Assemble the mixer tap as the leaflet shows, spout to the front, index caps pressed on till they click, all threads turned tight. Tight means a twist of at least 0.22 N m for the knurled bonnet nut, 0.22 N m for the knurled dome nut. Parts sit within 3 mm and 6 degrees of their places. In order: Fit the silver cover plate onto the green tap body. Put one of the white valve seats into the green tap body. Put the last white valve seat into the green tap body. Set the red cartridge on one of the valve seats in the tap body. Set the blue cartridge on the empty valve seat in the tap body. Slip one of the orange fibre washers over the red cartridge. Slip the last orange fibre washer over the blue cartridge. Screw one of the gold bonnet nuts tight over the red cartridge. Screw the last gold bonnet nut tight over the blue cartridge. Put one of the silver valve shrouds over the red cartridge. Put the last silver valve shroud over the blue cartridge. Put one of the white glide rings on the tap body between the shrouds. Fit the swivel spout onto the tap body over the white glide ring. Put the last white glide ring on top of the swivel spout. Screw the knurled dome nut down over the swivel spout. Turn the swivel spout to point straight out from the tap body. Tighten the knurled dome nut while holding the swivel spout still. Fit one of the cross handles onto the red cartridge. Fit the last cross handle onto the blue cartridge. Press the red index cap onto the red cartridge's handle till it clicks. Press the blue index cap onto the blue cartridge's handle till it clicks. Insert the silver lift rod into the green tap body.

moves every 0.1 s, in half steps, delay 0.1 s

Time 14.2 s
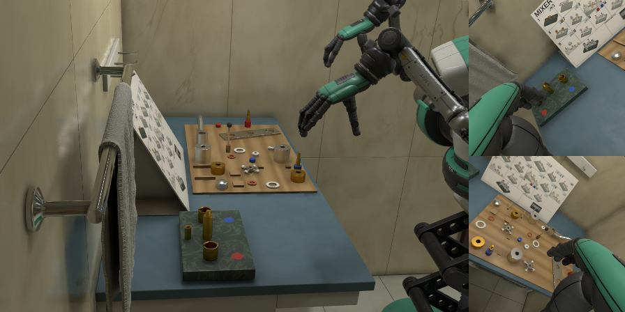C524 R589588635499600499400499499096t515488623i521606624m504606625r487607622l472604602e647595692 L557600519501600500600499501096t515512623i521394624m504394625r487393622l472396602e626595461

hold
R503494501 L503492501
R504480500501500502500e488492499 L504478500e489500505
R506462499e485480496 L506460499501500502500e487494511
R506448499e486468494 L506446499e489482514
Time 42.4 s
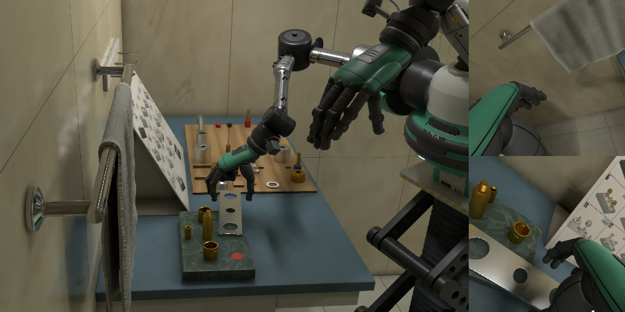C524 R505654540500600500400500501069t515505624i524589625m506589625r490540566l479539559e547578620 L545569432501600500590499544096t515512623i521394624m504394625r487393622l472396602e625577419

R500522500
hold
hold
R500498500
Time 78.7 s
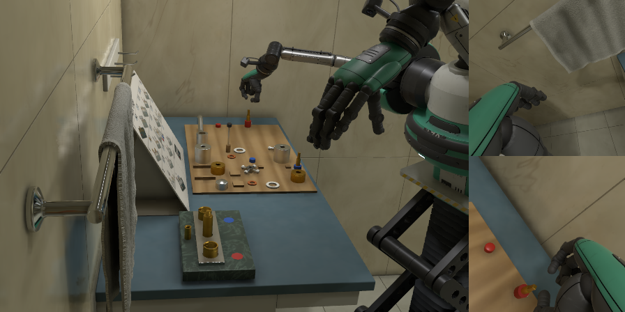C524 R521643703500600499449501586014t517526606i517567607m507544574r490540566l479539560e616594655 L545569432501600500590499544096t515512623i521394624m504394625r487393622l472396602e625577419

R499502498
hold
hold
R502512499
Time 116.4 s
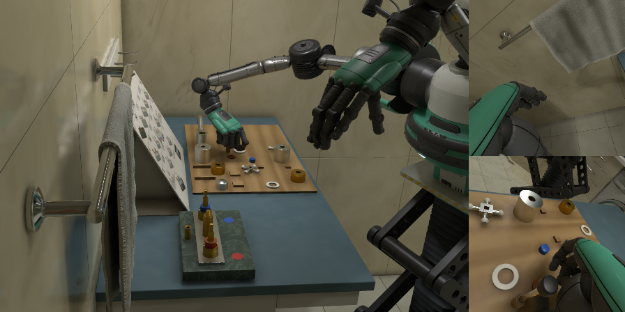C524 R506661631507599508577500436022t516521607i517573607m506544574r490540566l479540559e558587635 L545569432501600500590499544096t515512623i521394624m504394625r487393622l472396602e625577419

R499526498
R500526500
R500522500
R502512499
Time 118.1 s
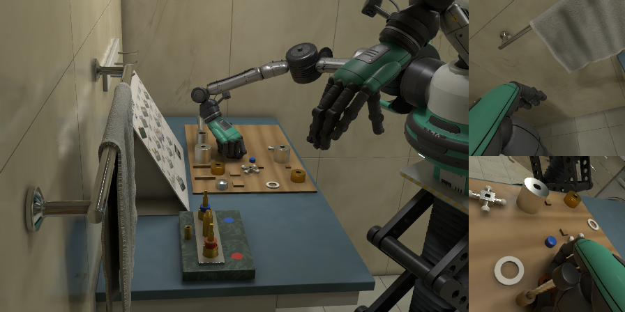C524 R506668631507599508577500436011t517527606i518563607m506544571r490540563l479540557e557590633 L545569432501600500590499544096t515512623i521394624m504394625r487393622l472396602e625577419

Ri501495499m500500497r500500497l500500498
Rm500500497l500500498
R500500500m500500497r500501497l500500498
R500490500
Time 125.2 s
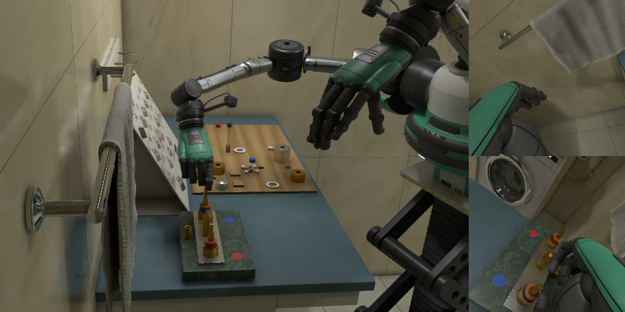C524 R490638521511599502519500402019t517523607i517571609m506543575r490541566l479539560e539581599 L545569432501600500590499544096t515512623i521394624m504394625r487393622l472396602e625577419

Rt499471515i505530513m499538546
Rt500472507i505524504m501559536
Rt498482500i503509500m501551516
Rt498493498i503503499m501525501
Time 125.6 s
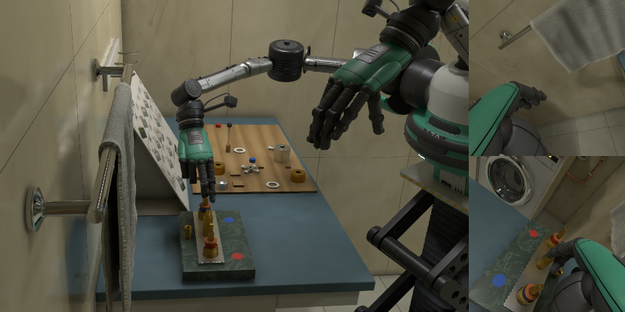C524 R490638521511599502519500402090t518492624i521604625m506590626r490541566l479539560e538581599 L545569432501600500590499544096t515512623i521394624m504394625r487393622l472396602e625577419

Rm500509499
Rm500503500
hold
hold
R499482503t499506501i500495501m500498500
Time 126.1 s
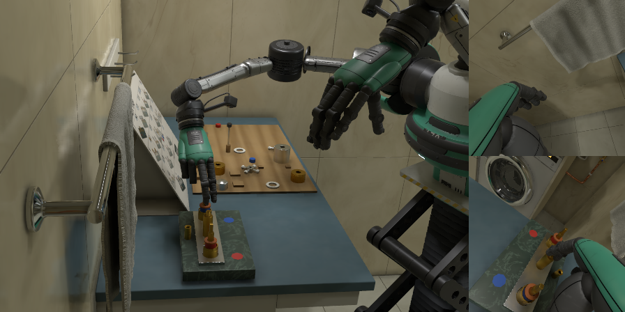C524 R490638521511599502519500402096t516488623i524606624m506606625r490541566l479539560e539581599 L545569432501600500590499544096t515512623i521394624m504394625r487393622l472396602e625577419

R501468511501504502500t499513502i500489501m500492500
R503466543501520502500t500517501i500485501m500488500
R507478579501536502500t500514501i500488500m500488500
R510490604500544504500t500511500i500488500m500488500e551488620
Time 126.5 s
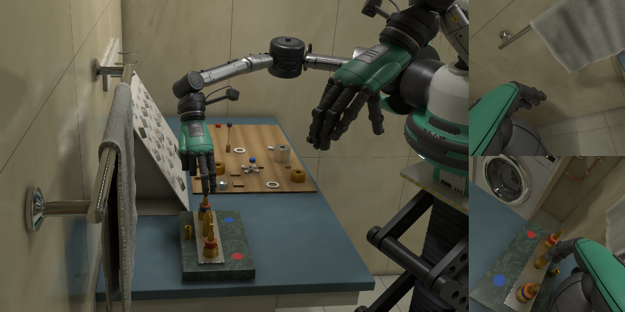C524 R490633525510600502513501401081t515500624i524594625m506599625r490541567l479539560e540579604 L545569432501600500590499544096t515512623i521394624m504394625r487393622l472396602e625577419

R511496610500548504500i500496500m500488500e564494618
R511498610500548504500i500496500m500495500e569500607
R508498609500548504500i500498500m500495500
R508498609502548504500t500504500m501500500r500500499
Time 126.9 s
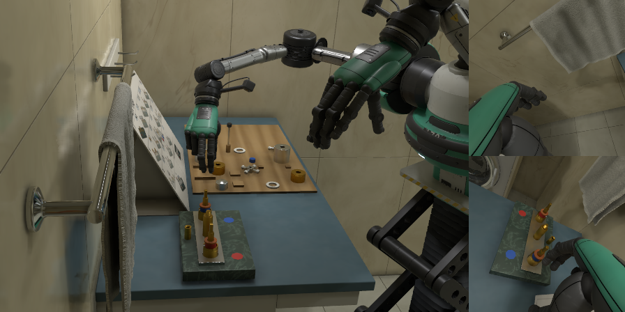C524 R491632547506600499480500402059t515511624i524585625m506585625r490541567l479539560e552577628 L545569432501600500590499544096t515512623i521394624m504394625r487393622l472396602e625577419

R508500609501548502500t500501500m500498500
R508500609501548502500t500502500i500498500m500498500
R508500609504548503500t500498500i500499500m500498500
R508500609505548502500
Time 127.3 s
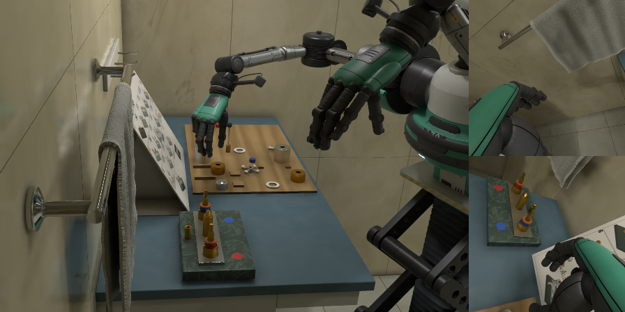C524 R493632570503600497447499415055t515513624i524582625m506583625r490541566l479539560e569582644 L545569432501600500590499544096t515512623i521394624m504394625r487393622l472396602e625577419

R509504607505548502500
R507522599504548503500e570526526
R508544585504544503500
R504564560503526501500
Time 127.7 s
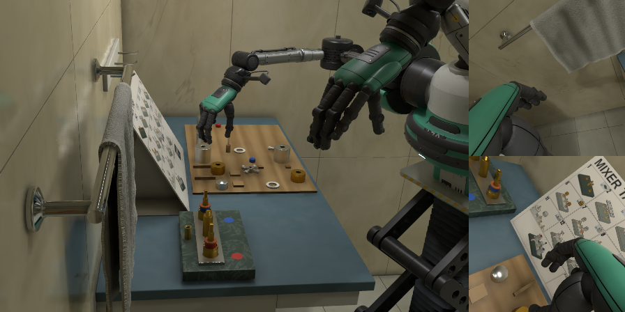C524 R495634593501600499421500439055t515511624i524582625m506582625r490541566l479539560e585586652 L545569432501600500590499544096t515512623i521394624m504394625r487393622l472396602e625577419

R503574534
R501566515
R502546504
R502522499
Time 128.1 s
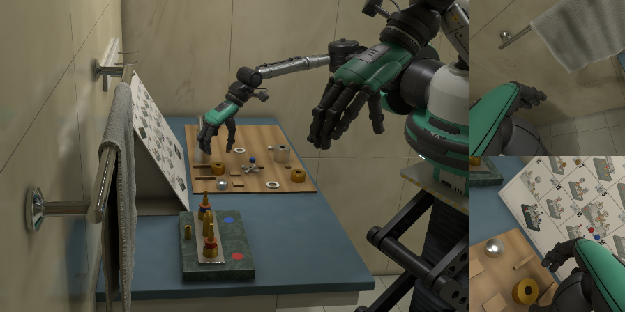C524 R495648602500600500414500449055t515511624i524582625m506582625r490541566l479539560e589588653 L545569432501600500590499544096t515512623i521394624m504394625r487393622l472396602e625577419

R500508500
R500500500500502500500
hold
hold
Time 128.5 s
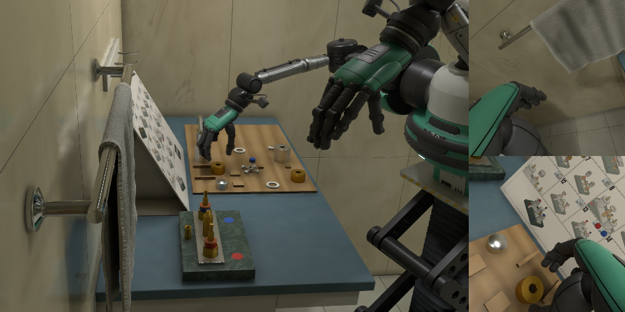C524 R495651601500600500414500449055t515511624i524582625m506582625r490541566l479539560e589587653 L545569432501600500590499544096t515512623i521394624m504394625r487393622l472396602e625577419

R501514502
R503528501
R503534501
R500532500
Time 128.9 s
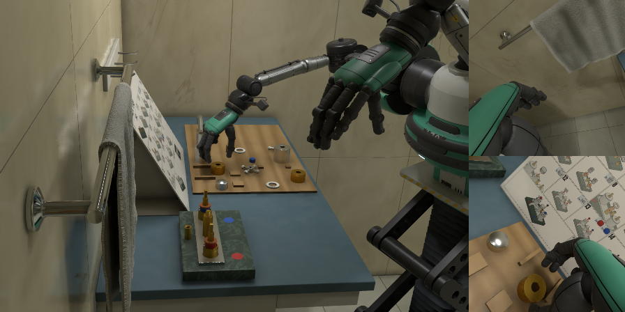C524 R495654602500600500414501449055t515511624i524582625m506582625r490541566l479539560e589587653 L545569432501600500590499544096t515512623i521394624m504394625r487393622l472396602e625577419

R500530500
R502526499
R502514499
hold
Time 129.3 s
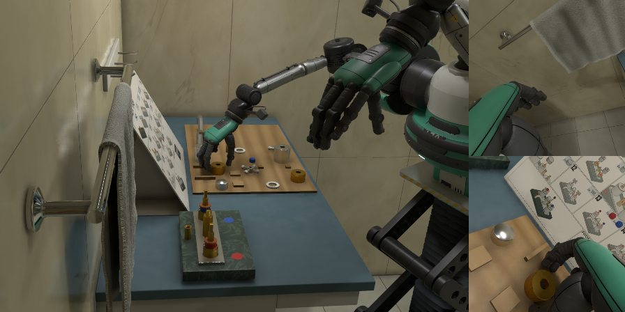C524 R495660602500600500414500449055t515511624i524582625m506582625r490541566l479539560e587587653 L545569432501600500590499544096t515512623i521394624m504394625r487393622l472396602e625577419

R500500500
Rt500503500i500497500m500497500
Rt500508500i500492500m500492500
Rt500512500i500488500m500488500
Rt500502500i500499500m500499500
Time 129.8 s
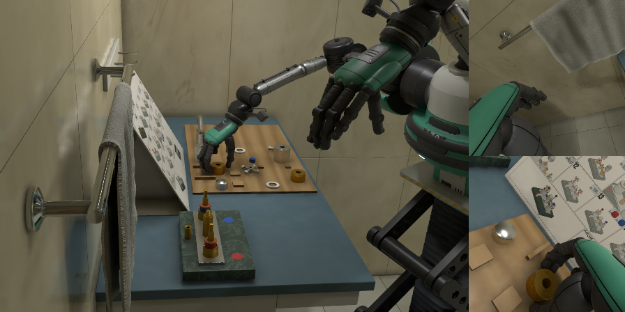C524 R495661602500600500414500449049t515514624i524578626m506579625r490541566l479539560e587587653 L545569432501600500590499544096t515512623i521394624m504394625r487393622l472396602e625577419

Rt501509499i500496499m500496499r500500499l500500499
Rt501517496i499492498m500493497r500500497l500500497
Rt502523494i499488498m499488497l501500497
Rr500500497
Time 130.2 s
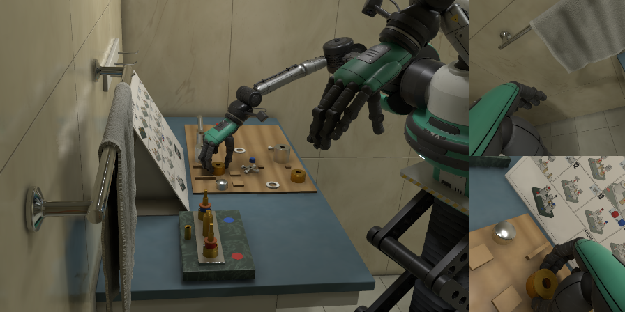C524 R495661602500600500414500449035t515522624i524573625m506573625r490540565l479539558e587587653 L545569432501600500590499544096t515512623i521394624m504394625r487393622l472396602e625577419

Rt502521494i499487497m500489497r500500497l501501498
Rt502521495l501500498
Rr500500497l500500498
R500498500l500500498
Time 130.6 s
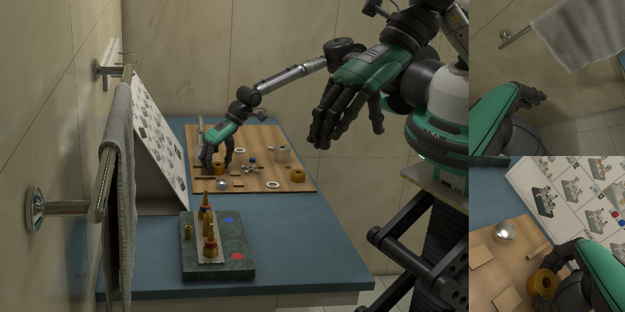C524 R495661602500600500414500449034t515523624i524572625m506572625r490540561l479539555e587587653 L545569432501600500590499544096t515512623i521394624m504394625r487393622l472396602e625577419

R500486500i498488498r500501497l500500498e509508500
R500472500
R500448500t502520495i498489498l500501499
R500430500m499491498r499501498l500501499
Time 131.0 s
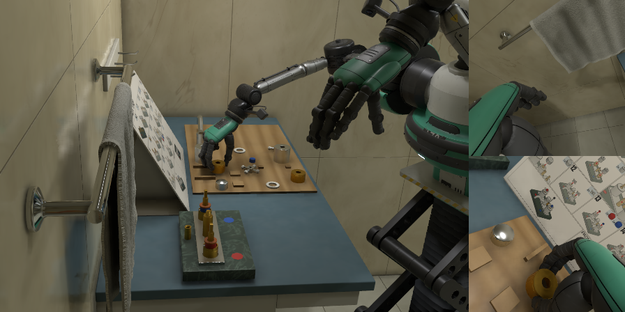C524 R495658602500600500414500449034t515523624i524572625m507571625r490541558l479539553e588588653 L544569432501600500590499544096t515512623i521394624m504394625r487393622l472396602e625577419

R499416498t501519495l500501499
R500412496t501518496i499490498m500492498l500501499
R500412482500498500500r500502499
R500418467500494500500t501517496l500501499
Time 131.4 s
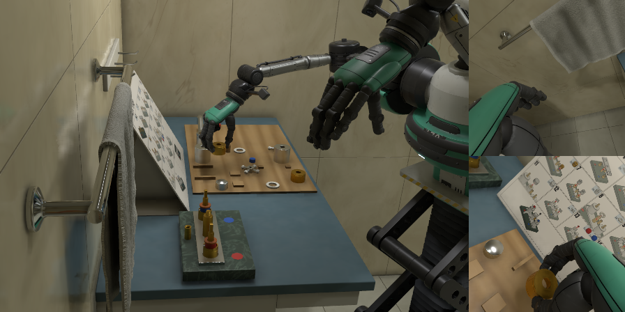C524 R496642601500600500414500449034t515522624i523572626m506571625r490542556l478541551e590588654 L545569432501600500590499544096t515512623i521394624m504394625r487393622l472396602e625577419

R499440438500482500500i499491498
R498462412500472500500t501516496m500493497
R499482396500468500500
R499492392500468500500
